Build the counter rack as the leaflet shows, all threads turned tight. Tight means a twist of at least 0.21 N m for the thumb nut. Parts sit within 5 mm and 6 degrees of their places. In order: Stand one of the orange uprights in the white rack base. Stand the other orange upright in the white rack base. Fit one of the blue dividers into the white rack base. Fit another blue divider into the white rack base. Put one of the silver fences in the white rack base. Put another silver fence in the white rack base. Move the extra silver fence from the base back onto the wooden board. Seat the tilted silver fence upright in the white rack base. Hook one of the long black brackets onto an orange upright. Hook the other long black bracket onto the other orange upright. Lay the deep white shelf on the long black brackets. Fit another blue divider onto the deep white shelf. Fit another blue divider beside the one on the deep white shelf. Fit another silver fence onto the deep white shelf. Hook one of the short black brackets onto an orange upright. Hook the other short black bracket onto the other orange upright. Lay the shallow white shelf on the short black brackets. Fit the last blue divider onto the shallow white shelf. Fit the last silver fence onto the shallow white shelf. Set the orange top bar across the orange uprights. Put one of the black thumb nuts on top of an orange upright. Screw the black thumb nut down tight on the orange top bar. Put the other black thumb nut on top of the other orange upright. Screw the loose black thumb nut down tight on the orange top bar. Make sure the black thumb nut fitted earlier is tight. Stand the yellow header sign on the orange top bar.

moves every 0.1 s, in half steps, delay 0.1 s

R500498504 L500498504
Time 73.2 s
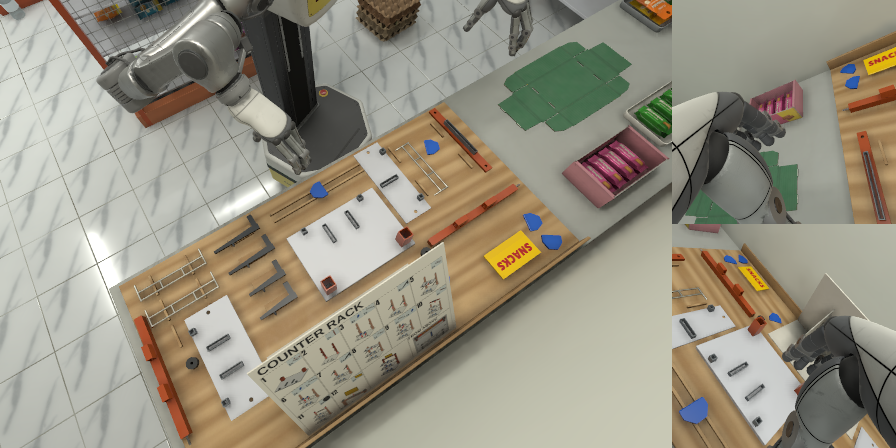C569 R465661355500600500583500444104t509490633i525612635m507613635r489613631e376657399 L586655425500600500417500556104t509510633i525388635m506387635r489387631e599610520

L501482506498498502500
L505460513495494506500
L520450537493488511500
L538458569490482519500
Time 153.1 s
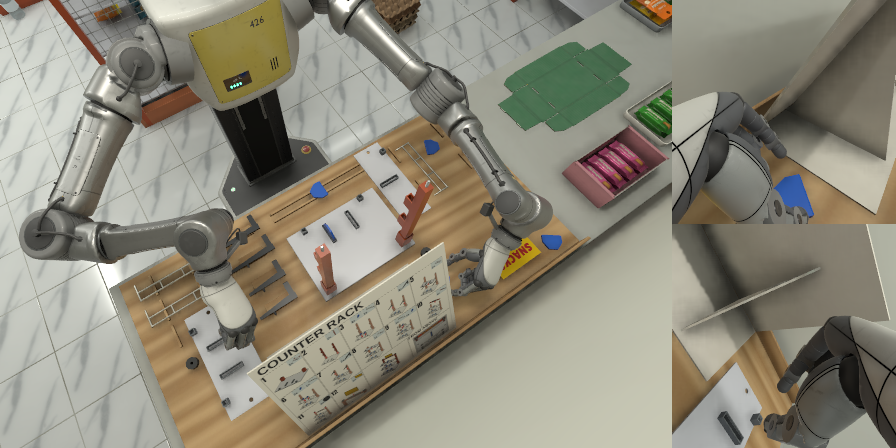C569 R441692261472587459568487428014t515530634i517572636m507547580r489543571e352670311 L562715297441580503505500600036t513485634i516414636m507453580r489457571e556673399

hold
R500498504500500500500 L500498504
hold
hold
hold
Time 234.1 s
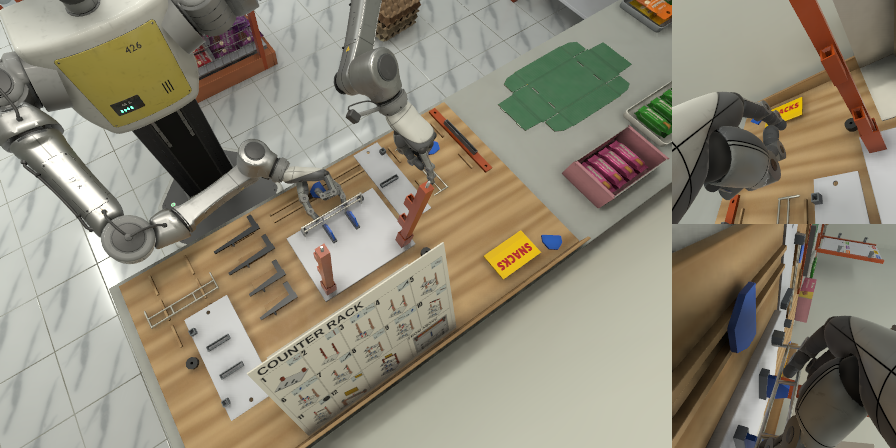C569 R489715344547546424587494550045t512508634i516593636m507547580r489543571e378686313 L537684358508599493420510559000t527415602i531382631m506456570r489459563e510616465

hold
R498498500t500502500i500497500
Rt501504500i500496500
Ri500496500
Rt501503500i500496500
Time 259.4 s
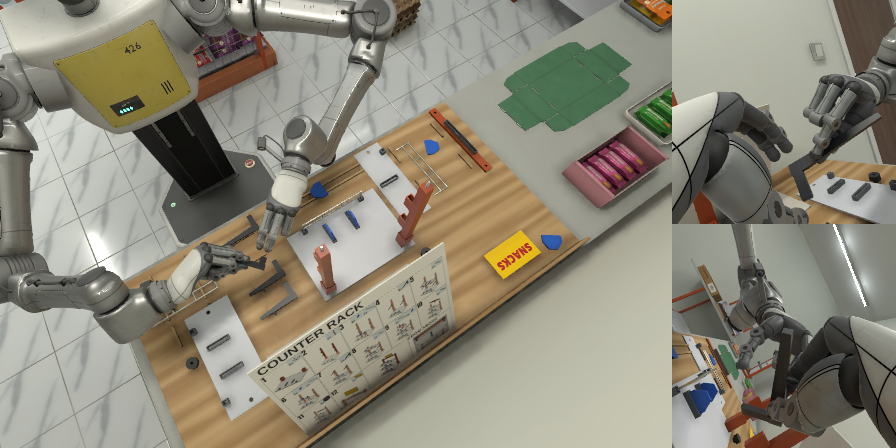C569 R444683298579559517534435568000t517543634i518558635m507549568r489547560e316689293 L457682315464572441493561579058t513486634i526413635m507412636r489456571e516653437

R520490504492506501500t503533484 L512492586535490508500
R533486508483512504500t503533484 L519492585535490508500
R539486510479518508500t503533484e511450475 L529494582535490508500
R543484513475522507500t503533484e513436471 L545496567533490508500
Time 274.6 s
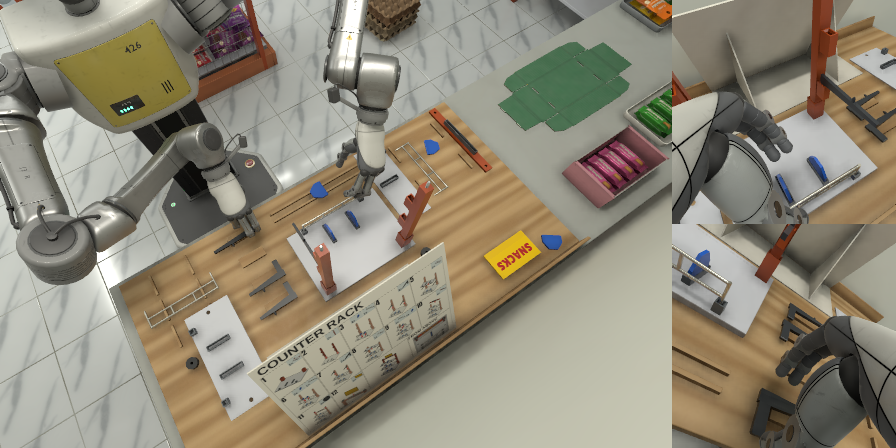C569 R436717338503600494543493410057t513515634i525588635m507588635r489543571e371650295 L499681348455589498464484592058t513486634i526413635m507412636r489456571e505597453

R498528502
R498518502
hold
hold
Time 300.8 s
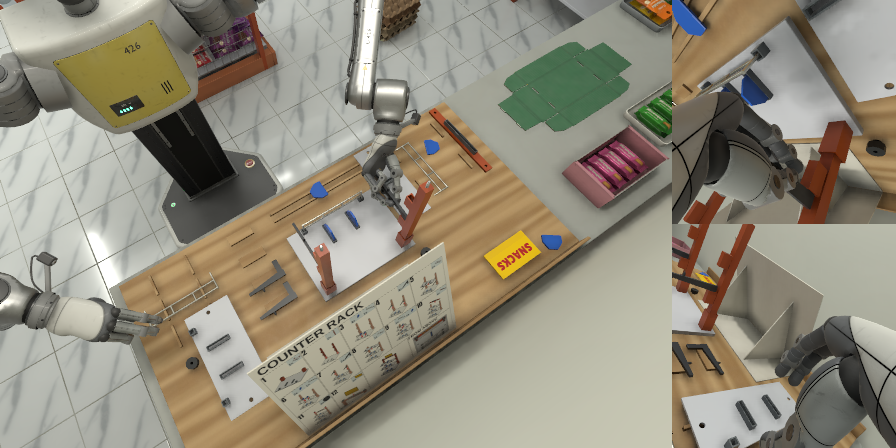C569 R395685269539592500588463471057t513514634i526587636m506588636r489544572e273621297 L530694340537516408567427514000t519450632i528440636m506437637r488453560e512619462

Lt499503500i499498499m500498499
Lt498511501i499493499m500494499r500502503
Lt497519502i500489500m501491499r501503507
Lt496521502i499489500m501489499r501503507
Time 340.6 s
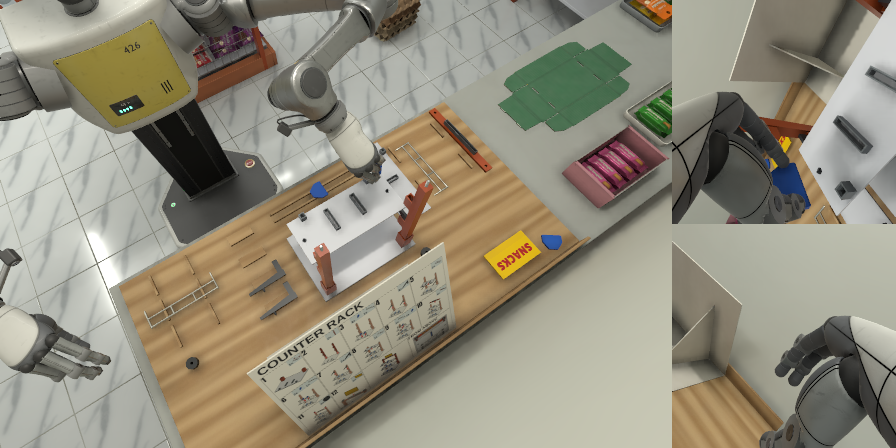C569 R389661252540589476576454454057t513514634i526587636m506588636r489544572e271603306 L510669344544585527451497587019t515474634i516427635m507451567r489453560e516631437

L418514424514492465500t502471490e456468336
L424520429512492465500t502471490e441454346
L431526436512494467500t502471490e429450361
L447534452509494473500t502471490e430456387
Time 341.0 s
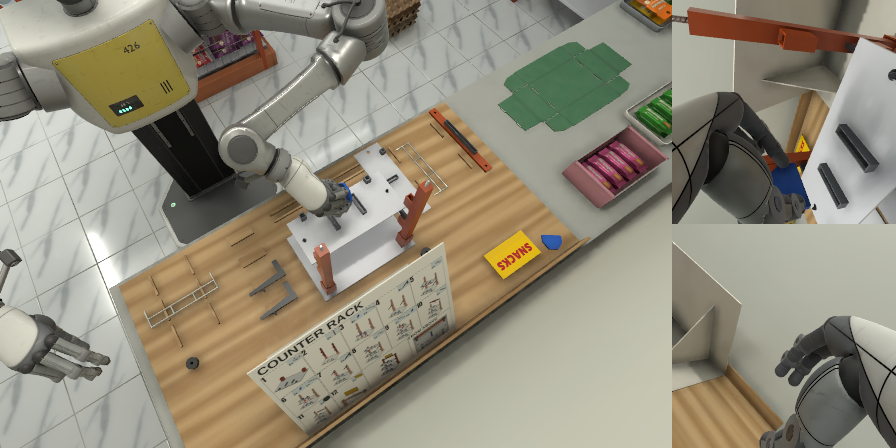C569 R389661251540589476576454454057t513514634i526587636m506588636r489544572e271602306 L494672329562568538446502584019t515474634i516427635m507451567r489453560e508626402

L463540468506496481500t502471490e441470417
L483540486503498490500t502471490e461480451
L496532498t502471490e480488478
L502518504t502471490e491492491
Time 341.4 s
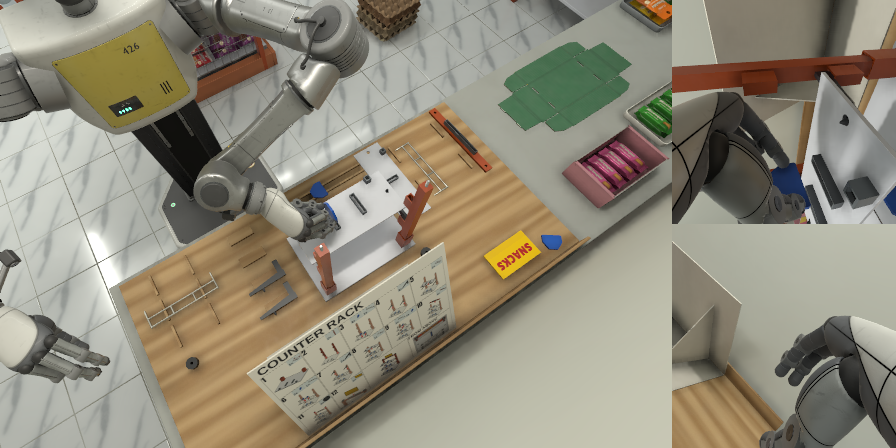C569 R388661251540589476576454454057t513514634i526587636m506588636r489544572e271602306 L488679322569558543444506583019t515474634i516427635m507451567r489453560e495618384

Lt502479494i504520493
Lt500487497i502512497r500500499
Lt500490498i502510498
Lt500490498
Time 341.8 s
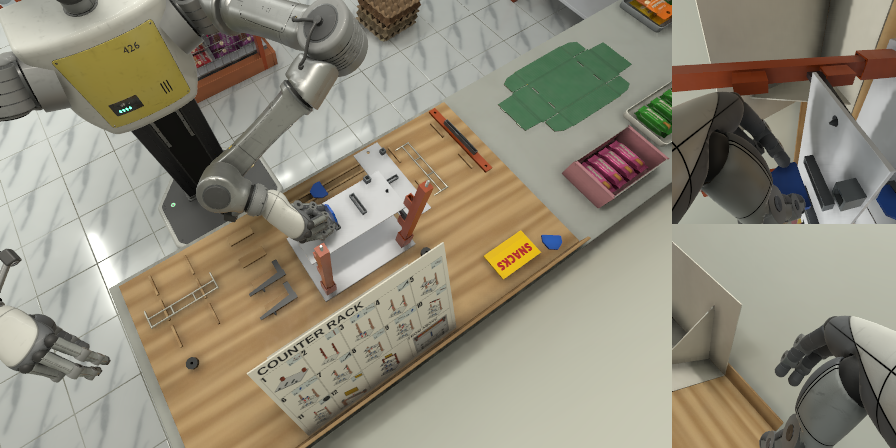C569 R388661252540589476576454454057t513514634i526587636m506588636r489544572e271602306 L488681322569559543444506583019t515474634i517427635m507451567r489453560e494617383

Lt500490497
L502500504t500490497r500500501
L503500506t500490497
Lt500490498
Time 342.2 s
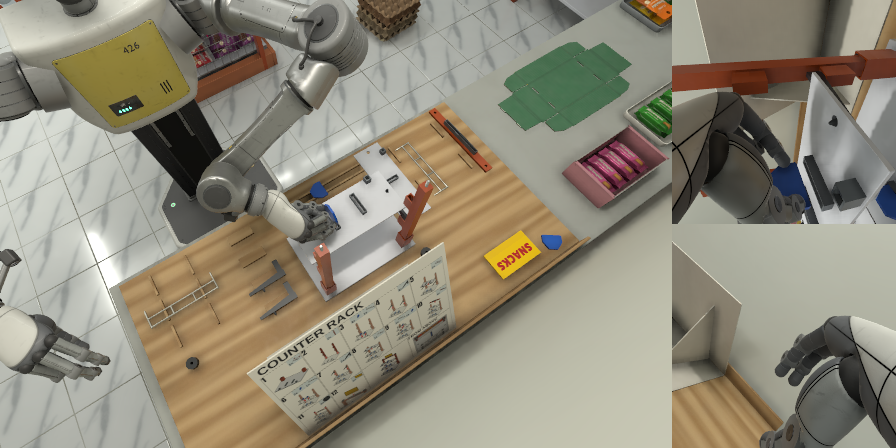C569 R388661252540589476576454454057t513514634i526587636m506588636r489544572e271602306 L488681322569559542444506583020t515475633i517427635m507451567r489453560e494617383

Lt500490498
L502498502t500490498
Lt500490498
L502500502t500490498
L502504502501502506500t500490498e500496502
L502506502503504510500t500490498e503490508
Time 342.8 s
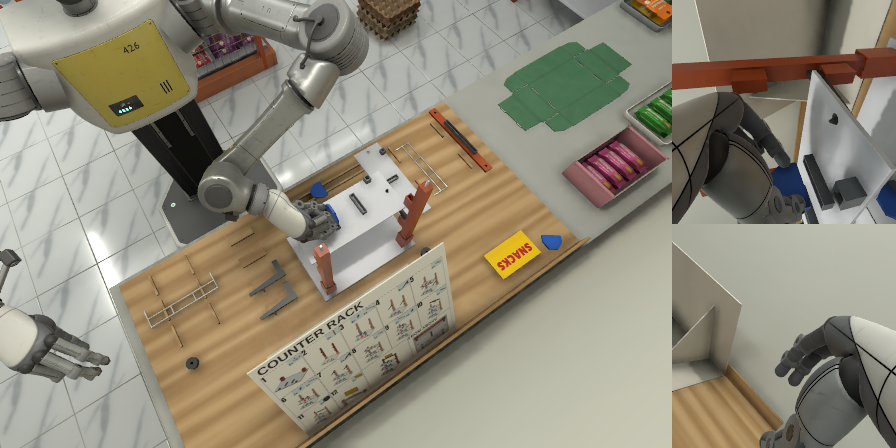C569 R388661251540589476576454454057t513514634i526587636m506588636r489544572e271602306 L489681323569559542444506583020t514475633i517427635m507451567r489453560e495617384

L502506502501504508500t500488498i501511497e498486504
L500508502502502504500t500489498i501509497e494486497
L500508502t500490498e491488493
L500508502t500489497e491490493
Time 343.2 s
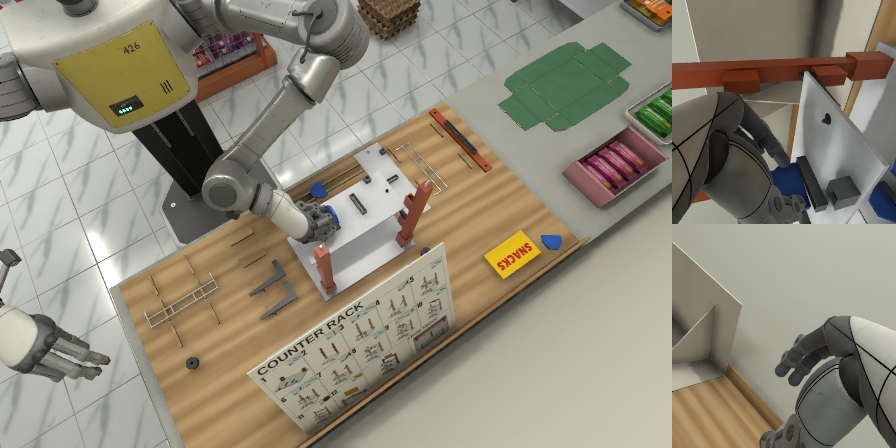C569 R389661252540589476576454454057t513514634i526587636m506588636r489544572e271603306 L489683322567562542446502584020t514475634i517427635m507451567r489453560e494614385

L502508502t500490498e491490493
L502506502t500490498e491490493
L502504502t500489498e494494495
Lt500489498
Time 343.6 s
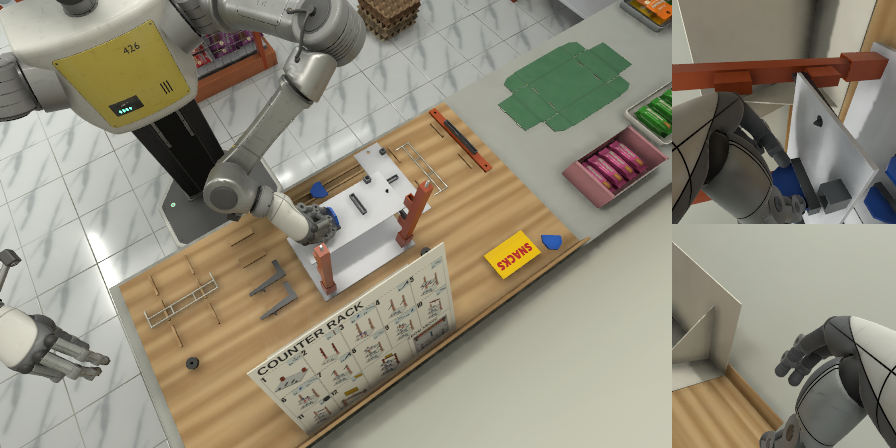C569 R388661252540589476576454454057t513514634i526587636m506588636r489544572e271603306 L489685322567561542446501584020t514475634i517427634m507451567r489453560e492611383

Lt500487497i501511497
Lt501484496i502514496
Lt501482496i502516496m500500501
Lt500488497i502510497m500501503r500501502
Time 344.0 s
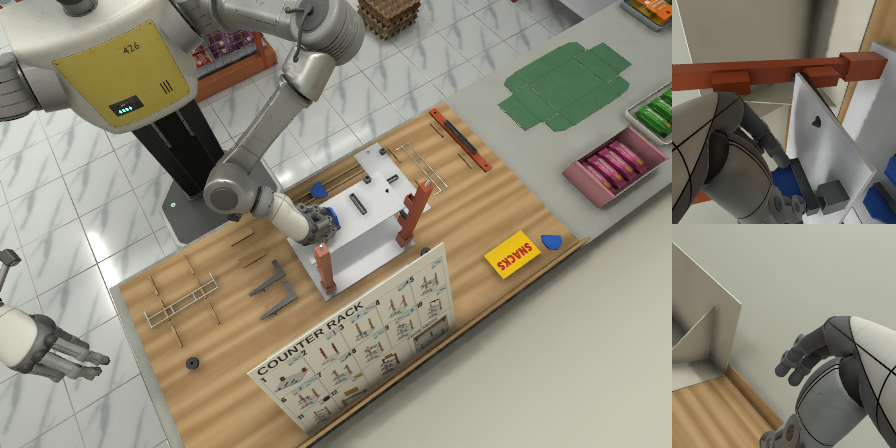C569 R388661252540589476576454454057t513514634i526587636m506588636r489544572e271603306 L489685322567561542446501584020t514475634i516427634m507451567r489453560e492611383

Lt499499499i500497500m500502508r500501505
Lt499508500i500488501m500500508r500504508
Lt498510500i499485501m500500507r500503507
Li500487501m500500506r500501506
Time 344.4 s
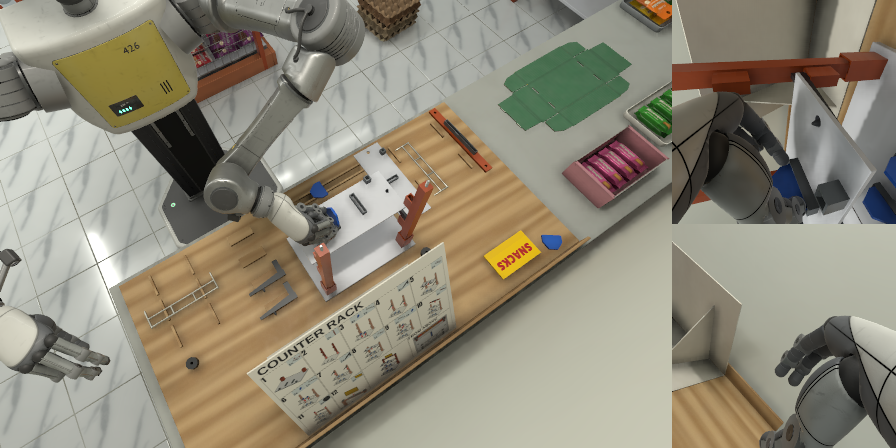C569 R388661252540589476576454454057t513514634i526587636m506588636r489544572e271603306 L489686322567562542446501584026t514478633i516421635m507452575r489456567e492611383

Li500496500
Lr500500502
hold
hold
hold
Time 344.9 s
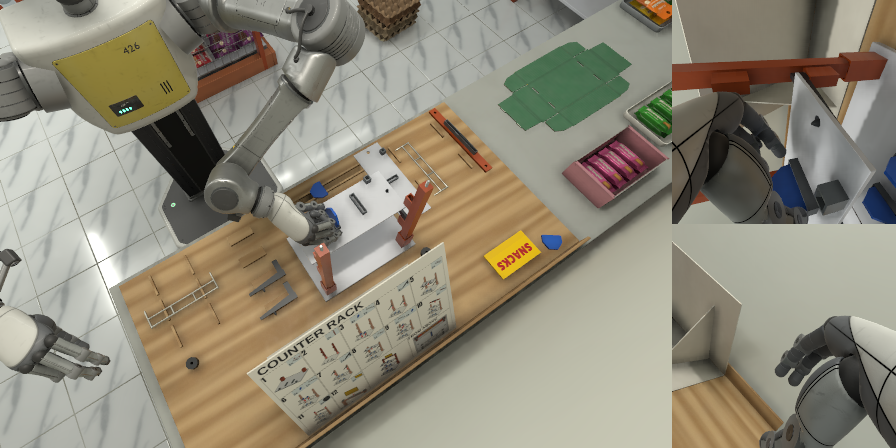C569 R388661252540589476576454454057t513514634i526587636m506588636r489544572e271603306 L489686322567562542446501584037t513485634i516413635m507453580r489457571e492611383

L481488512i500499500e487480492
L461476524498500502500e473454491
L455464543496500502500e468428502
L460462564496498502500e478430520
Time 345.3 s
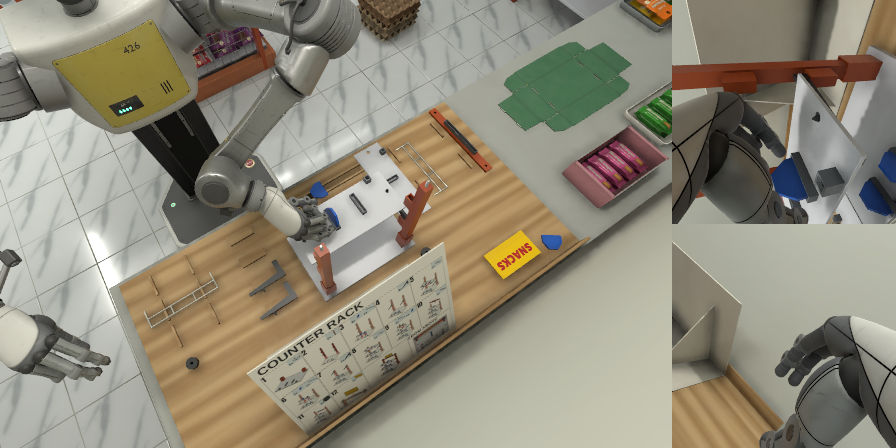C569 R389661251540589476576454454057t513514634i526587636m506588636r489544572e271602306 L484683325566562541446502584037t513485634i516412635m507453580r489457571e490606383

L472474585498498504500e486436531
L485498595498498504500e502460534
L492532588498498504500e514500518
L496562574498498504500e520536498
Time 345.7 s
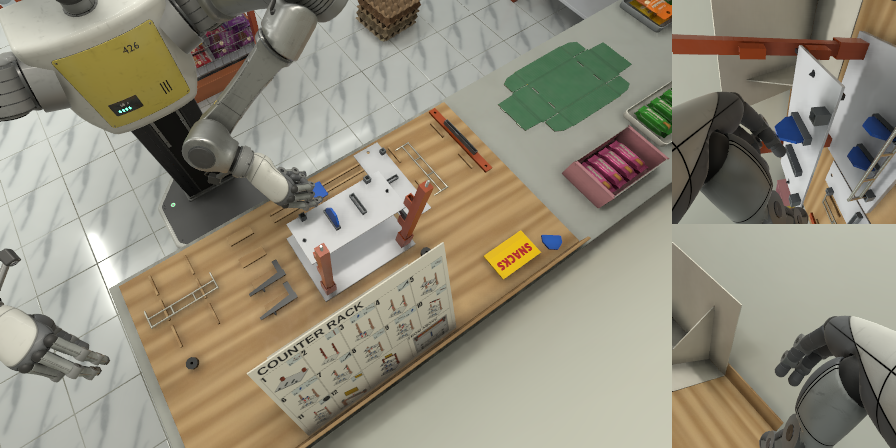C569 R388661252540589476576454454057t513514634i526587636m506588636r489544572e271602306 L478680342565565539446503584037t513486634i516412635m507453580r489457571e487593389

L498562550
L498548532500498502500
L497538524
L490542521498502502500e464486466
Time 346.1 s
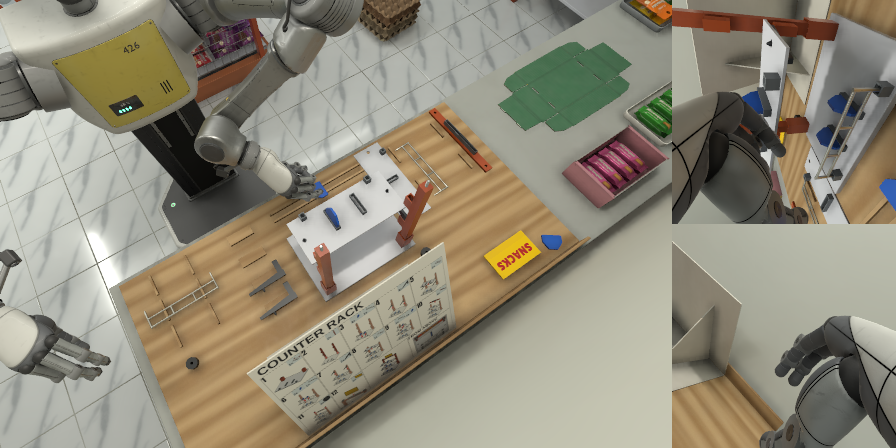C569 R389661251540589476576454454057t513514634i526587636m506588636r489544572e271603305 L478692352564566539445503584037t513485634i516412635m507453580r489457571e491600388

L492544521498502502500e379414430
L499542524498498500500e315390406
L503540525498496500500e377454432
L501546522498496502500e476526465
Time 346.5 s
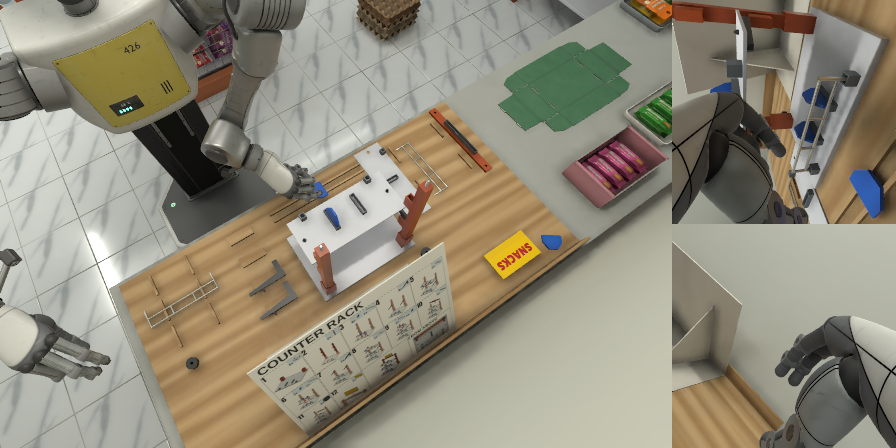C569 R388661252540589476576454454057t513514634i526587636m506588636r489544572e271603306 L477701356564566538446505584037t513485634i516412635m507453580r489457571e469588375

L503558523497498506500e540566484
L504560521498500504500e559582491
L499550512e557578496
L497534506498500500500e546564503
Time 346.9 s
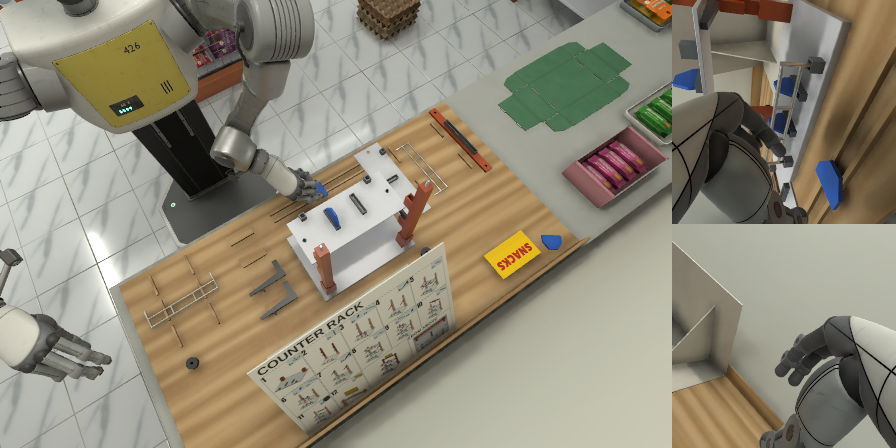C569 R389661252540589476576454454057t513514634i526587636m506588636r489544572e272602305 L477713360562568538445505583037t513485634i516412635m507453580r489457571e471598370

L498518502e526536503
Le510514501
hold
hold
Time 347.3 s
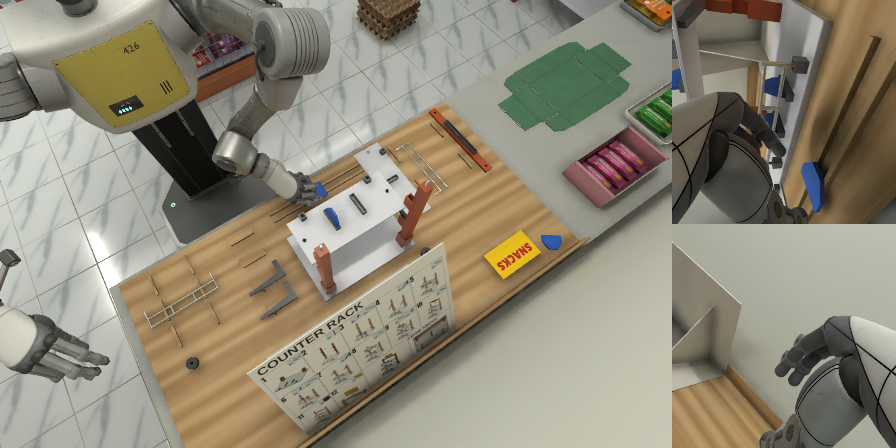C569 R388661251540589476576454454057t513514634i526587636m506588636r489544572e271603306 L477717360563568537444505583037t513485634i516412635m507453580r489457571e477607370

L507510509e525522511
L513522512502500502500e544542521
L515530512e546552521
L511532509e538554516
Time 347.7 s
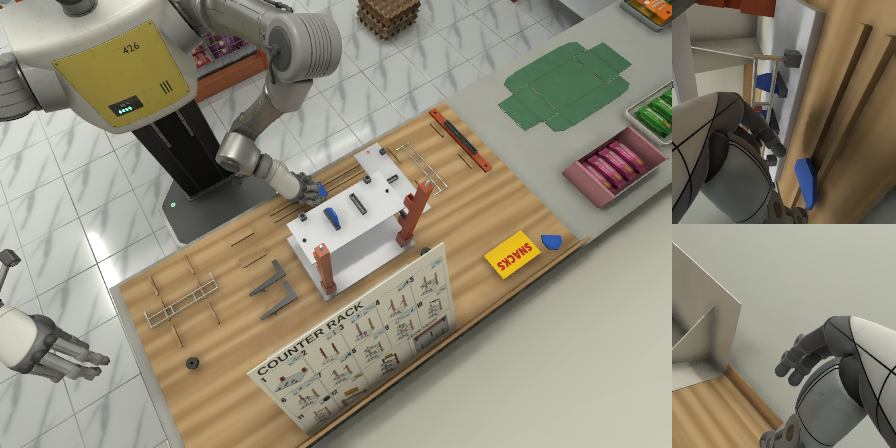C569 R388661252540589476576454454057t513514634i526587636m506588636r489544572e271603306 L479720361562569538444504583037t513485634i516412635m507453580r489457571e482611372

L506526505e523542509
L502516504
L500506502
hold
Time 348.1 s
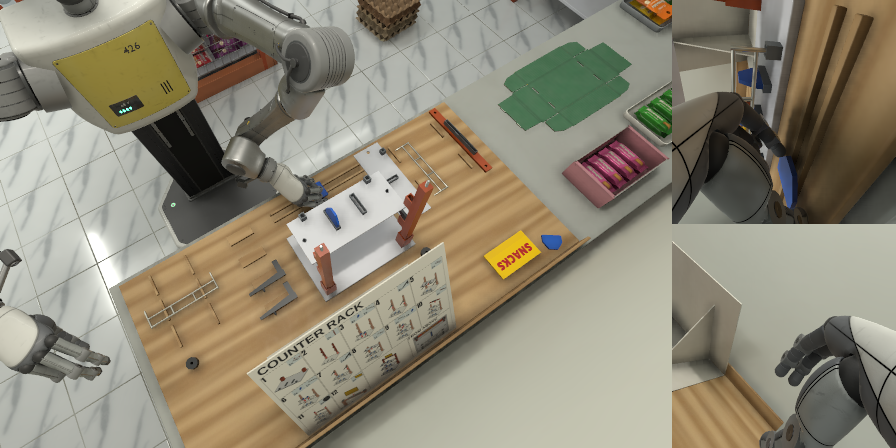C569 R389661251540589476576454454057t513514634i526587636m506588636r489544572e271603306 L480724362562569538444504583037t513485634i516412635m507453580r489457571e487620374

Lt500501501
hold
Lt500500501i500502500
Lt500498500i500505500
hold
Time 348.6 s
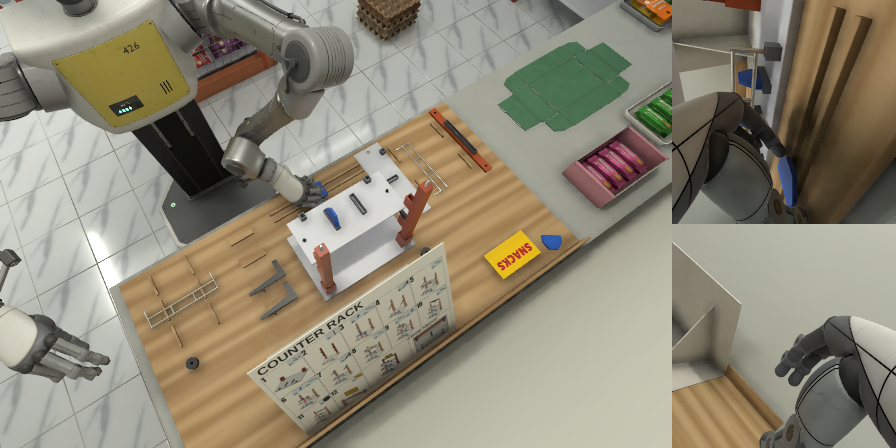C569 R388661251540589476576454454057t513514634i526587636m506588636r489544572e271603306 L479724361562569538445504583036t513485634i516413635m507453580r489457571e487620374

Li500505500
Lt500498500i500505500
Lt500497500i500505500
Li500505500
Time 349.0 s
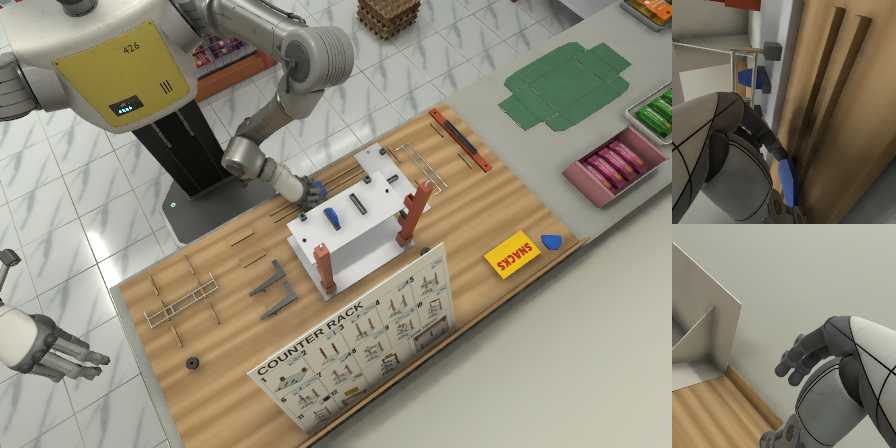C569 R388661252540589476576454454057t513514634i526587636m506588636r489544572e271603305 L479724362562569538445504583033t513485634i516419635m507453580r489457571e487620374

Lt501496500i500505500
hold
Lt501487498i502511497m500500497r500500497
Lt501480496i502518495
Lt501478496i502518495m500500496r500500497
Lt502477496i502518496m500500497r500500497
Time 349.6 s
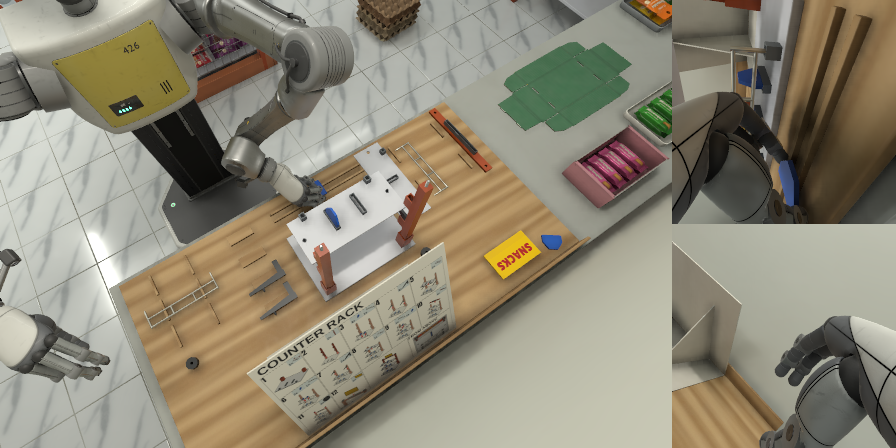C569 R388661252540589476576454454057t513514634i526587636m506588636r489544572e271603305 L479724362562569538445504583030t513484634i517423635m507453578r489457569e487620374

Lt502478496m500500497r500500497
Lt502478496m500500497r500500497
Lt501478497m500500497r500499497
Lt501478497m500500497r500499497
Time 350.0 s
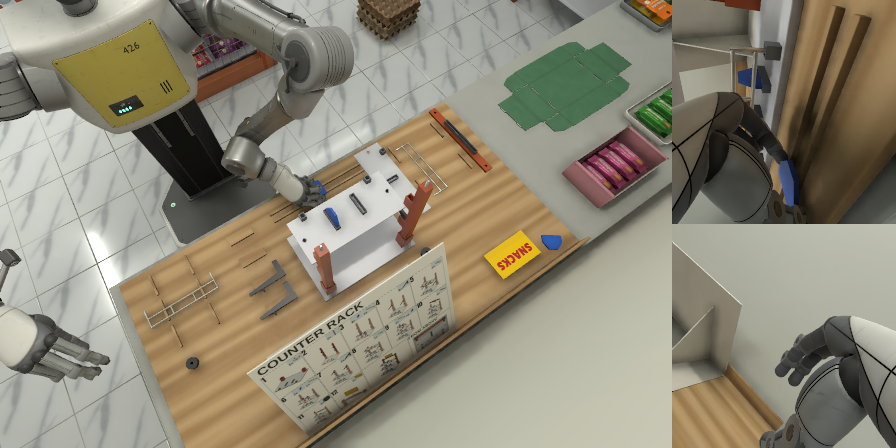C569 R388661252540589476576454454057t513514634i526587636m506588636r489544572e271603306 L479724362562569538445504583030t513484634i516424635m507453574r489457566e487620374

L502498502t501478497m500500497r500499497
L502484502499498506500t501478496m500500497r500499497
L502466502501496512500t501478496i502519495m500500497
L502456502502494520500t501478496m500499498r500499499e537452561
